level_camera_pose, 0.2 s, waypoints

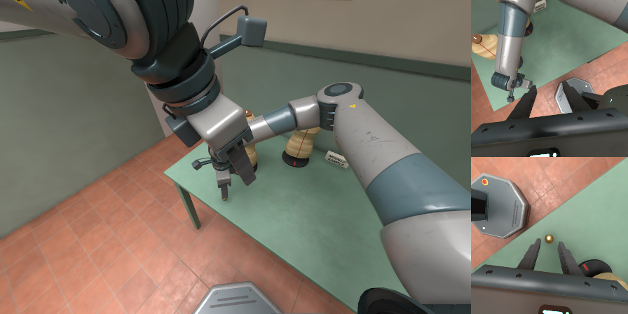R -49 591 383, 0 100 0, -19 0 98, 46. L 3 238 213, 29 93 20, 57 0 -82, 68. Base. Camera 666, 0 71 70, 100 0 0
R488648346500600500481500598046 L501559303529593520557500418068 B500500500

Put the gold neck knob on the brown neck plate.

R488650345500600500486500599046
